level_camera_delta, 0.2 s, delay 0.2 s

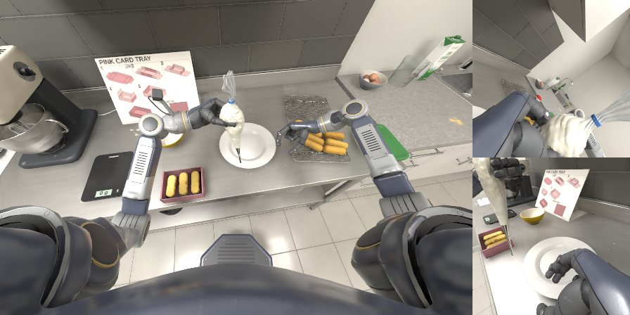R 188 503 359, -45 77 -46, -71 0 71, 40, tips 15 19 125, 23 74 125, 6 74 125, -10 41 66, -21 39 60. L -2 334 349, 93 0 -37, -37 0 -93, 15, tips 14 -19 125, 24 -49 125, 7 -49 126, -10 -41 60, -21 -41 54. Base. Head 0 58. Camera 640, 0 85 53, 100 0 0

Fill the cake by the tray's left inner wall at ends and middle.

R500500500500500500501t500500500i500500500m500500500r500500500l501500499 L500500500500500500486t502488499i499504498m499505498r500501500l500500500 B497505505
